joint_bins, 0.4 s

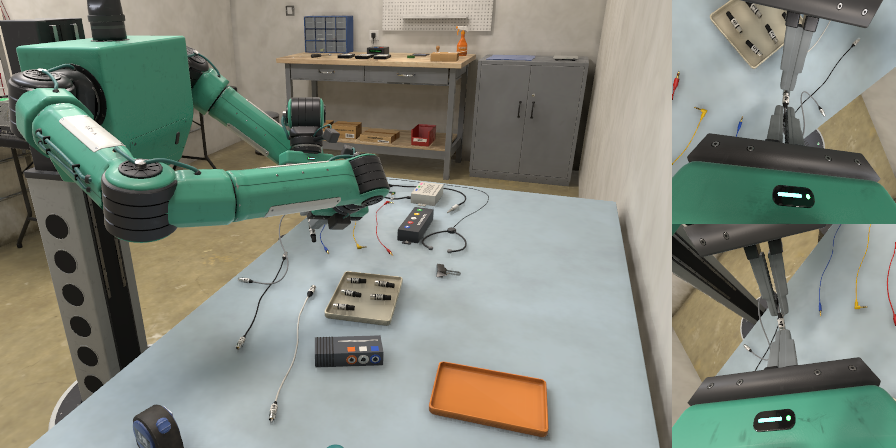R joints 76 34 -85 81 -51 91 -80, 551 -101 923, -60 48 -64, 74 63 -22, 0. L joints 49 12 -50 110 -125 97 25, 519 -62 933, 12 -44 -89, -75 -63 21, 5. Torso joints 611. Camera 870 -1070 1349, -25 89 -39, 96 27 -2

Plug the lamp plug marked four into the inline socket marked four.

128 128 128 127 128 129 127 1 130 127 127 125 128 130 128 45 128
